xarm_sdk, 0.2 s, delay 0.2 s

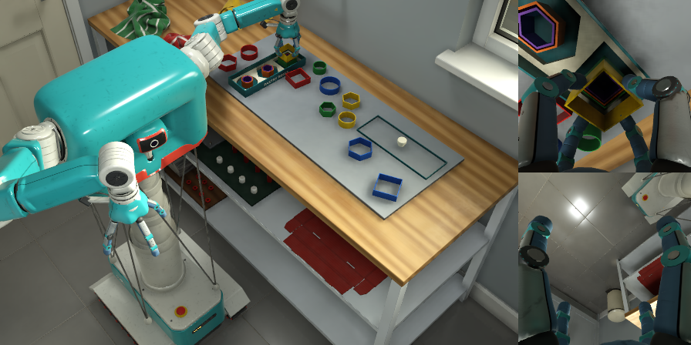R 431 -241 387, 0 0 -100, 0 100 0, 126, tips 0 -73 123, 72 0 123, 0 72 123, -72 0 123. L -99 739 78, 0 1 -100, -100 5 0, 54, tips 0 33 123, 34 0 123, 0 -34 123, -33 0 123. Base. Camera 1206 -560 1459, -50 44 -75, 67 74 -2
right.set_servo_cartesian([430.8, -241.1, 387.4, 179.9, 0.2, -180.0])
right.set_gripper_position(850)
right.move_thumb(0.0, -72.6, 123.2)
right.move_index(72.4, 0.0, 123.3)
right.move_middle(0.0, 72.4, 123.3)
right.move_ring(-72.4, 0.0, 123.3)
left.set_servo_cartesian([-99.1, 739.4, 78.0, 179.8, 0.4, -92.9])
left.set_gripper_position(361)
left.move_thumb(0.0, 33.0, 122.8)
left.move_index(33.9, 0.0, 122.9)
left.move_middle(0.0, -34.0, 122.8)
left.move_ring(-33.1, 0.0, 123.2)
base.move(0.0, 0.0, 0.0)

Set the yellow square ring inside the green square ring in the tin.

right.move_thumb(0.0, -72.5, 123.2)
left.set_servo_cartesian([-99.6, 739.7, 64.2, 180.8, 0.8, -92.9])
left.set_gripper_position(259)
left.move_thumb(0.0, 27.0, 121.8)
left.move_index(24.9, 0.0, 120.9)
left.move_middle(0.0, -26.0, 120.8)
left.move_ring(-24.1, 0.0, 121.2)
